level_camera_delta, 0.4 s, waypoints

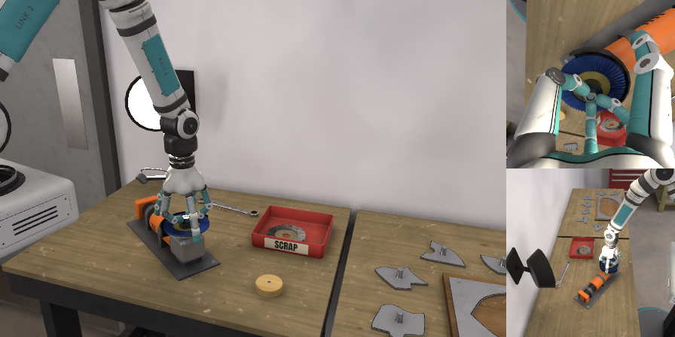R -166 498 904, 0 100 0, 75 0 66, 16, tips 0 -16 131, 89 -29 145, 9 13 131, -9 13 131, -89 -29 145. Base. Camera 1480, 0 37 93, 100 0 0

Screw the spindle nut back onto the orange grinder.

R499500499500597500486t500508494i500500500m496492494r503493495l499500500
